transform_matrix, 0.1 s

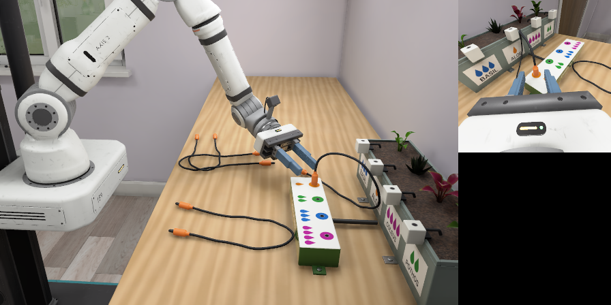R 654 -15 74, 61 -71 -34, -76 -65 -1, 40. Base. Camera 544 -823 464, -7 91 -41, 100 8 0
matrix: 0.216 -0.762 0.611 0.654 -0.263 -0.648 -0.715 -0.015 0.940 -0.007 -0.340 0.074; gripper: 0.040
base: 0.000 0.000 0.000

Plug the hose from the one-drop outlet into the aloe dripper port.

matrix: 0.347 -0.756 0.555 0.639 -0.393 -0.654 -0.646 0.009 0.852 0.006 -0.524 0.086
